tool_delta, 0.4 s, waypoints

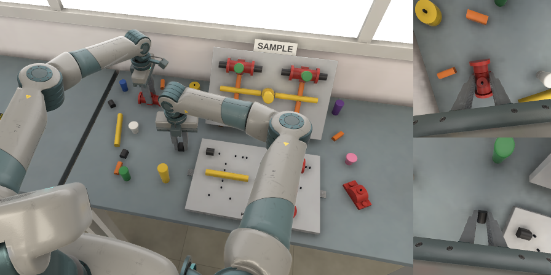R -113 947 610, -1 100 0, 100 1 -5, 22. L -241 939 836, 0 100 0, -17 0 -98, 35. Base. Camera 964, -2 83 56, 100 2 0

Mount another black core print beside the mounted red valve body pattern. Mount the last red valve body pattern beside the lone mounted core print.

R485591394500500542479 L542528431500500500490 B500500500
